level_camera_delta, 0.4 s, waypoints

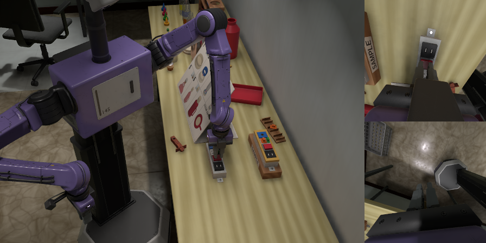R -316 1043 698, -1 100 -1, -68 0 74, 13. L 146 1110 1043, 0 100 0, -99 0 -12, 13. Base. Camera 1185, 0 67 75, 100 0 0

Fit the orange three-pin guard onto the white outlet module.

R498499501501499499500 L572442510502510500519 B500500500
